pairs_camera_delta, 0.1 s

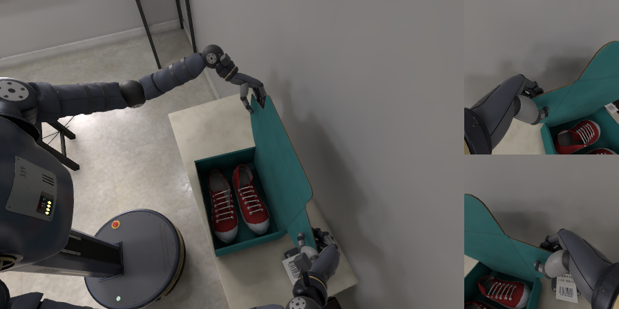R 197 211 633, -17 -28 95, 97 -22 11, 16, tips 16 33 123, 21 64 124, 4 65 124, -12 65 122, -28 68 110. L 82 -155 833, 21 94 27, -96 25 -13, 18, tips 15 -31 123, 21 -64 125, 4 -64 125, -12 -65 122, -27 -68 109. Base. Camera 950, 0 -48 -88

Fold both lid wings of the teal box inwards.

R: position x=+0 y=+0 z=+0 grip=+3 thumb thumb_x=-1 thumb_y=-2 thumb_z=+1 index index_x=+0 index_y=+0 index_z=+1 middle middle_x=+0 middle_y=-1 middle_z=+1 ring ring_x=+0 ring_y=-2 ring_z=+0 little little_x=+0 little_y=-3 little_z=+0 | L: position x=+0 y=+0 z=+0 grip=+1 thumb thumb_x=+0 thumb_y=+1 thumb_z=+1 index index_x=+0 index_y=+1 index_z=+1 middle middle_x=+0 middle_y=+2 middle_z=+0 ring ring_x=+0 ring_y=+3 ring_z=+0 little little_x=+0 little_y=+2 little_z=+0 | base forward=+0 left=+0 turn_left=+0.0
